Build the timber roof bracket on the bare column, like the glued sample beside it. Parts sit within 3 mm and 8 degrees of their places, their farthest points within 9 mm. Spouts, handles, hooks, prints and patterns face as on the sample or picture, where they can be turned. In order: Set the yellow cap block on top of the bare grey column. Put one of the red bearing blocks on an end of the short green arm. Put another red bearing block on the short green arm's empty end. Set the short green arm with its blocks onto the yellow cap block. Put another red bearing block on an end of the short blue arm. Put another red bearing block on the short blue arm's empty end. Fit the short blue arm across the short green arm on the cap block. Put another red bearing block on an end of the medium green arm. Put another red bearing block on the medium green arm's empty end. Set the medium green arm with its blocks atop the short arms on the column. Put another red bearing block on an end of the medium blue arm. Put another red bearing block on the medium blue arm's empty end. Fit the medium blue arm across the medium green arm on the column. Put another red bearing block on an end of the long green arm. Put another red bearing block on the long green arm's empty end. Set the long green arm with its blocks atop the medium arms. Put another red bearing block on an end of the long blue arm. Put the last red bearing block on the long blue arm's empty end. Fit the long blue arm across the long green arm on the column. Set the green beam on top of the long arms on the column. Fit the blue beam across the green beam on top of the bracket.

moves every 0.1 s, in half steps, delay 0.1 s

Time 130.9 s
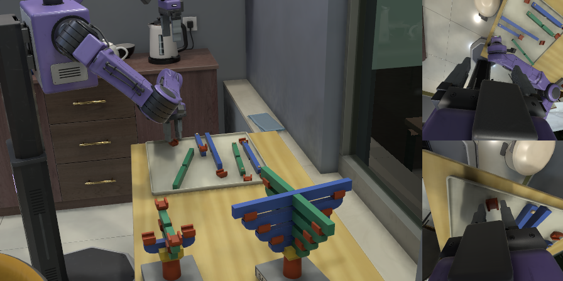C523 R461688702500600500580500559035e459625618 L465596710500600500540500409094e405532768

R500514500
hold
hold
hold
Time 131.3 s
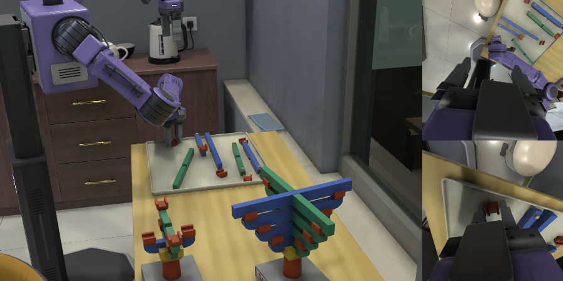C523 R461691702500600500580500559035e458626618 L465596710500600500540500409094e405533768

R500500500500500500465
hold
hold
hold
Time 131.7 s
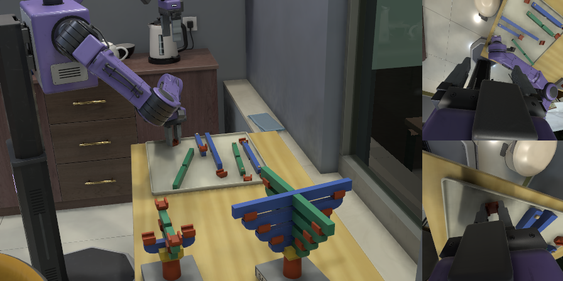C523 R461691702500600501580500559026e458626618 L465596710500600500540500409094e405533768

R500498500
R502486500500502500500
R507472504500506500500
R523456509500514500500
R540448514500524500500e518482514
R557448520500534500500e518482520
